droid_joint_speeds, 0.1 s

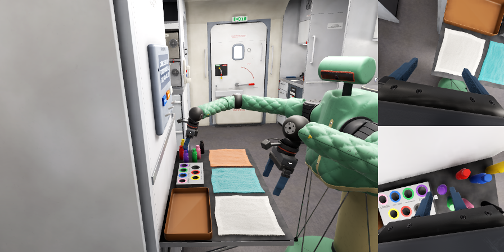R joints 90 47 -88 103 -106 81 -122, 855 -218 131, 34 -1 -94, -1 -100 0, 43. L joints -48 94 66 140 89 -88 54, 525 399 235, 34 0 -94, 0 -100 0, 110. Torso joints 577. Base. Camera 776 1135 694, 4 -95 -31, -100 -2 -5

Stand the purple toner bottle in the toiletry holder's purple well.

[-0.02, -0.02, -0.01, -0.04, -0.02, -0.03, -0.02, 0.61, 0.00, 0.00, 0.00, 0.00, 0.00, 0.00, 0.00, 0.00, 0.000, 0.000, 0.000, 0.00]
